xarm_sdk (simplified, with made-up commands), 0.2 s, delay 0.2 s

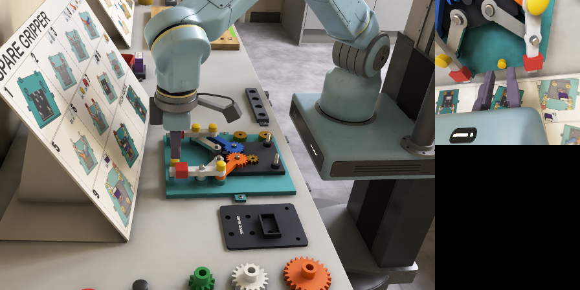R 547 393 899, 0 0 -100, 0 100 0, 22. Camera 583 1030 1337, -14 -82 -55, -99 12 7
arm.set_servo_cartesian([547.1, 393.3, 899.2, 179.8, 0.1, -179.8])
arm.set_gripper_position(260)

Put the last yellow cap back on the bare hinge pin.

arm.set_servo_cartesian([547.0, 393.5, 890.9, 179.7, 0.1, -179.8])
arm.set_gripper_position(266)
